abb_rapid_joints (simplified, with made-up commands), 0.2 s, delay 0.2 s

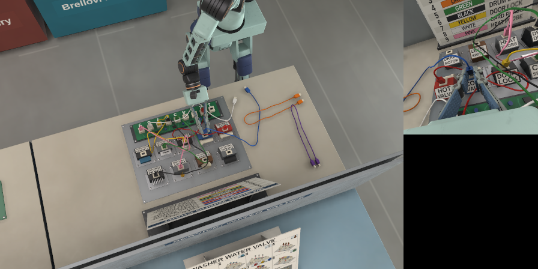R joints 36 42 -18 132 124 60 16, 466 -276 76, 82 -2 -57, -2 -100 -1, 15. Torso joints 392. Base. Camera 1022 -540 1550, -33 15 -93, 34 94 3
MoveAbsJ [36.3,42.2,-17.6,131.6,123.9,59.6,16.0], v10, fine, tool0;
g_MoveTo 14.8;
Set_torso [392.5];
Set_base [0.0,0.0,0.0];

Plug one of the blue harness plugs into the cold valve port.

MoveAbsJ [36.7,43.2,-17.4,131.0,123.8,60.3,16.1], v20, fine, tool0;
g_MoveTo 0.0;
Set_base [0.0,-0.1,0.0];
